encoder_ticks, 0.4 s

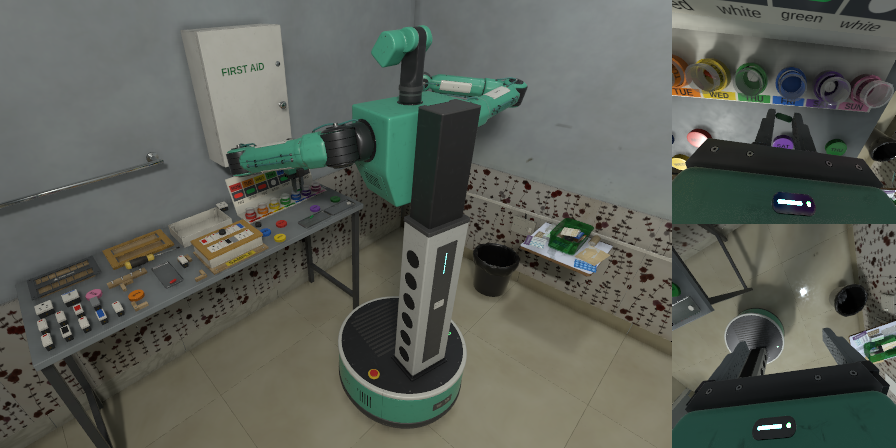R joints 105 80 -94 131 -81 97 -127, 404 -363 1075, 0 0 -100, -1 -100 0, 110. L joints 72 37 -90 92 -104 80 -116, 603 183 835, -1 0 -100, 13 -99 0, 26. Torso joints 656. Base. Camera -866 780 1605, 75 -40 -53, -49 -87 -3
3245,2954,983,3543,1128,3147,599,110,2868,2471,1026,3097,863,2960,726,26,656,0,0,2048

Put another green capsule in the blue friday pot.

3246,2955,983,3544,1129,3147,600,110,2868,2429,1030,2999,867,2945,672,23,656,0,0,2048
